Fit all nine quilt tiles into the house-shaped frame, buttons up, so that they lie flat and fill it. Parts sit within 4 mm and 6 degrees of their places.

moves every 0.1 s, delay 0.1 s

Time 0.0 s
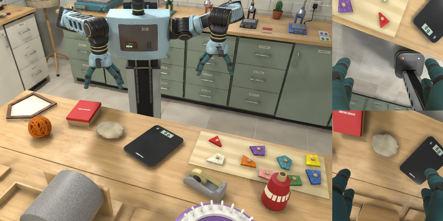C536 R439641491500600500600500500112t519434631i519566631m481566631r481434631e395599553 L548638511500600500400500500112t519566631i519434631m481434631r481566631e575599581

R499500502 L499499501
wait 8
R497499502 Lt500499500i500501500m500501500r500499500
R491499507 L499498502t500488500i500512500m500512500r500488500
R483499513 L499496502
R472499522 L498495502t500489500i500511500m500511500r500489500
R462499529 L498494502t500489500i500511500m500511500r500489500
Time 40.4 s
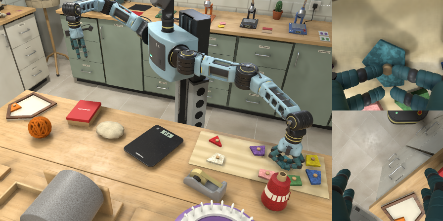C536 R383659607500600500545500411112t519434631i519566631m481566631r481434631e412617676 L616711449497600496584500445010t519512609i519487609m481490609r481510609e585649519

Lm500505500r500495500
Lt500499500i500501500m500500499r500500499
Lt500497499i500504499m500502498r500498498
Li500504498m500502497r500498497
Li500504498
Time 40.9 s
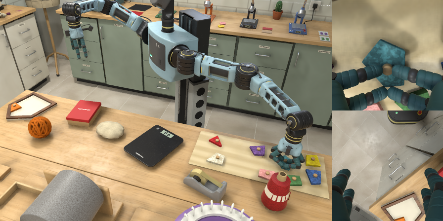C536 R383659607500600500545500411112t519434631i519566631m481566631r481434631e412617676 L616711449497600496584500445009t519512608i519487608m481494608r481507608e585649519

Li500504498
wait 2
L500497501
L500490501
L498478501
L496463501500502500500
L482455500500508500500
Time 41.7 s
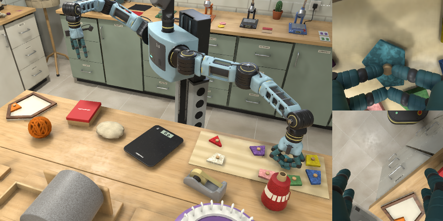C536 R383659607500600500545500411112t519434631i519566631m481566631r481434631e412617676 L616707448497600496584500445009t519512609i519487608m481494608r481507608e585646520

L460455499500518500500e504481513
L437465500500529500500e506486517
L421478503500536501500e506491517
L414489508500541501500e505495513
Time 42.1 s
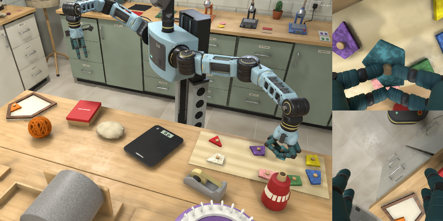C536 R383659607500600500545500411112t519434631i519566631m481566631r481434631e412617676 L602694448497600496570499428009t519512609i519487608m481494608r481507608e587640525

L411496513500543501500e504499511
L412498519500544501500e503502507
L413499524501544502500
L415499528501544502500
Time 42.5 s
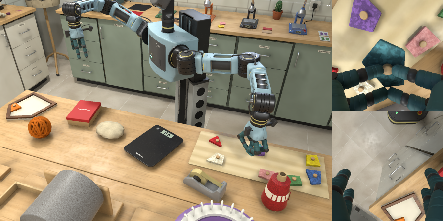C536 R383659607500600500545500411112t519434631i519566631m481566631r481434631e412617676 L573692452497600498528499404009t519512609i519487608m481494608r481507608e588640528

L416499531501545502500
L418499534501545501500e497504490
L420500536501545501500e494506483
L421499537501545501500e491506477
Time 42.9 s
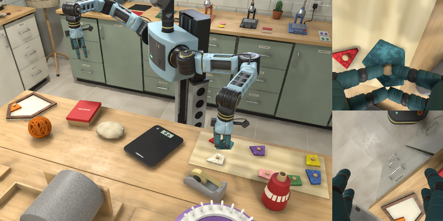C536 R383659607500600500545500411112t519434631i519566631m481566631r481434631e412617676 L545692462496600501478500402009t519512609i519487608m481494608r481507608e587641526

L423499538501544501500e488505472
L424499539501544502500
L425499539501544502500
L426500539501545501500
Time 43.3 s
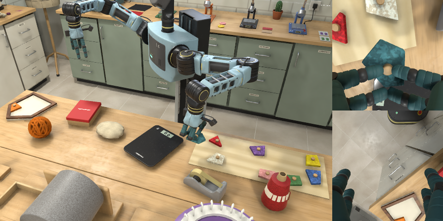C536 R383659607500600500545500411112t519434631i519566631m481566631r481434631e412617676 L519692474497600503433500425009t519512609i519487608m481494608r481507608e582642515

L427500539501545501500
L427500539501544501500
L427499538501544501500
L428499538501544501500
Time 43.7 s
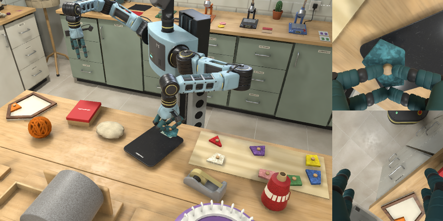C536 R383659607500600500545500411112t519434631i519566631m481566631r481434631e412617676 L495692486499600505405501467009t519512609i519487608m481494608r481507608e567643498

L428500537501544501500
L428499535500544502500
L427499534500544502500
L429499532500543502500e416512481
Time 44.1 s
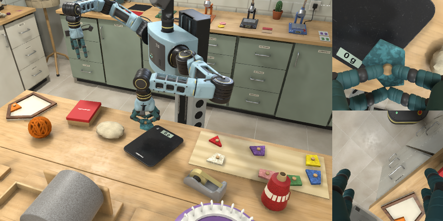C536 R383659607500600500545500411112t519434631i519566631m481566631r481434631e412617676 L471692497502600505402501517009t519512609i519487608m481494608r481507608e542649485

L433500529500541501500e420508490
L441499525500536501500
L451499520500530501500
L463499515500523501500
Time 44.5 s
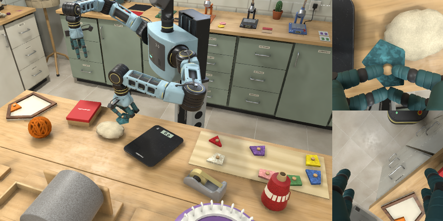C536 R383659607500600500545500411112t519434631i519566631m481566631r481434631e412617677 L450692506504600504419501559009t519512609i519487608m481494608r481507608e518651482

L475499510500516502500
L485499507
L493499504500504501500
hold
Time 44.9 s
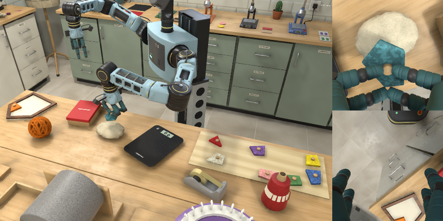C536 R383659607500600500545500411112t519434631i519566631m481566631r481434631e412617677 L441692509504600504431500572009t519512609i519487608m481494608r481507608e510651484

hold
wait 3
L501500500
L502500500
hold
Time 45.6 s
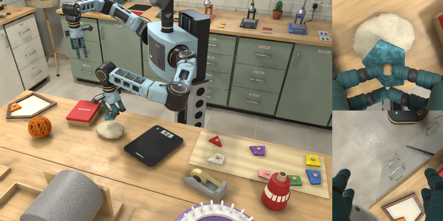C536 R383659607500600500545500411112t519434631i519566631m481566631r481434631e412617677 L441692509504600504431500572009t519512609i519487608m481494608r481506608e510651484

hold
hold
hold
B504496500
B512489500
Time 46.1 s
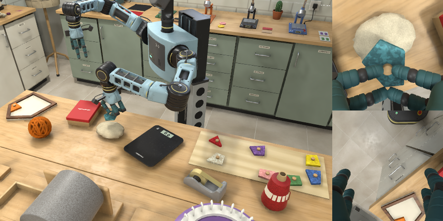C536 R383659607500600500545500411112t519434631i519566631m481566631r481434631e412617677 L441692509504600504431500572009t519512609i519487608m481494608r481507608e509651484

B520481499
L496500502t500497498i500503499r500498499 B528473499
L497500502 B535466499
B540461499
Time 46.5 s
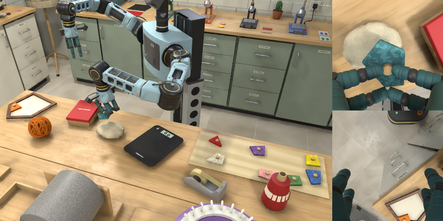C536 R371659611500600500545500411112t519434631i519566631m481566631r481434631e397617681 L428692513504600504431500573009t519512609i519487609m481494608r481506608e494651488

B544457498
B547454498
B549453499
B549453499
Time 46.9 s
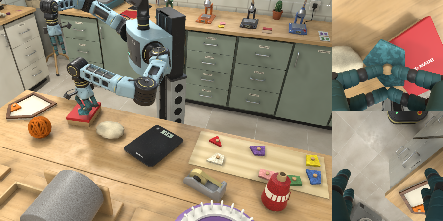C536 R345659619500600500545500411112t519434631i519566631m481566631r481434631e371617690 L402692521504600504432500573009t519512608i519487609m481494608r481506608e468651496

B547455498
B543458498
B539463499
B533468499
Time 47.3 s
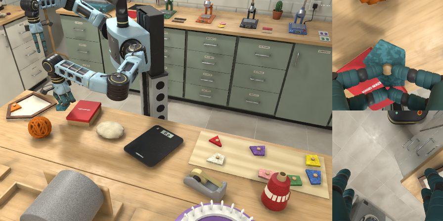C536 R319660628500600500544500410112t519434631i519566631m481566631r481434631e347617698 L376692530504600504432500573009t519512608i519487609m481494608r481506608e443651504

B526475499
B518482499
B510490500
hold
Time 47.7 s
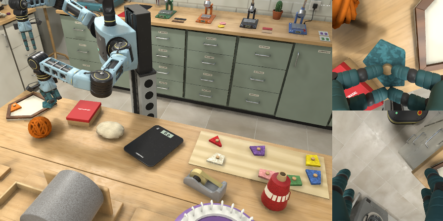C536 R305660633501600500544500410112t519434631i519566631m481566631r481434631e336617702 L362692535504600504432500573009t519512608i519487609m481494608r481506608e431651508

Lt500498499i500504497
hold
hold
hold
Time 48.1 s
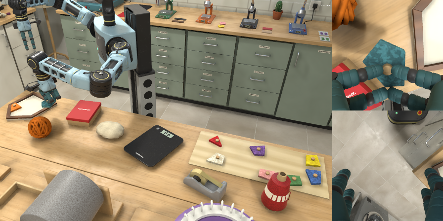C536 R306659633500600500544500410112t519434631i519566631m481566631r481434631e336617702 L363692534504600504432500573009t519512608i519487609m481494608r481506608e431651508

hold
hold
hold
hold
